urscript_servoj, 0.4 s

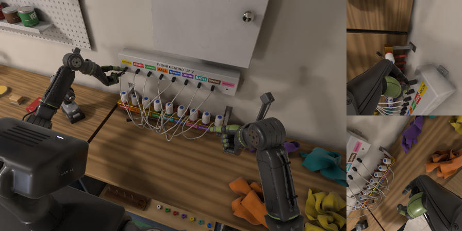R joints 60 67 -17 111 97 -101 127, 436 -279 310, 26 87 -43, 38 -50 -78, 16, tips 15 25 124, 15 69 125, 6 43 74, -10 40 66, -22 39 59. L joints 67 30 -26 68 68 -80 149, 703 217 247, 70 -71 -6, 0 -9 100, 0, tips 15 -37 125, 16 -56 126, 6 -43 74, -10 -40 67, -21 -39 60. Torso joints 427. Base. Camera -59 -299 875, 66 22 -72, 33 -94 1
servoj([1.0510, 1.1611, -0.2920, 1.9458, 1.6963, -1.7571, 2.2156]) # right
rq_move(212) # right
set_thumb([0.015, 0.025, 0.124]) # right
set_index([0.015, 0.069, 0.125]) # right
set_middle([0.006, 0.043, 0.074]) # right
set_ring([-0.010, 0.040, 0.066]) # right
set_little([-0.022, 0.039, 0.059]) # right
servoj([1.1691, 0.5242, -0.4519, 1.1810, 1.1832, -1.3925, 2.6025]) # left
rq_move(255) # left
set_thumb([0.015, -0.037, 0.125]) # left
set_index([0.016, -0.056, 0.126]) # left
set_middle([0.006, -0.043, 0.074]) # left
set_ring([-0.010, -0.040, 0.067]) # left
set_little([-0.021, -0.039, 0.060]) # left
set_torso([0.427])
set_base([0.000, 0.000, 0.0000])

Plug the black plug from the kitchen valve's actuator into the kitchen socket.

servoj([1.0535, 1.1559, -0.2970, 1.9395, 1.6913, -1.7581, 2.2126]) # right
rq_move(213) # right
set_thumb([0.014, 0.025, 0.124]) # right
set_little([-0.021, 0.039, 0.059]) # right
servoj([1.2047, 0.4964, -0.4605, 1.0992, 1.1763, -1.3806, 2.5636]) # left
set_thumb([0.016, -0.045, 0.123]) # left
set_index([0.018, -0.046, 0.123]) # left
set_middle([0.006, -0.044, 0.071]) # left
set_ring([-0.010, -0.040, 0.064]) # left
set_little([-0.021, -0.039, 0.058]) # left
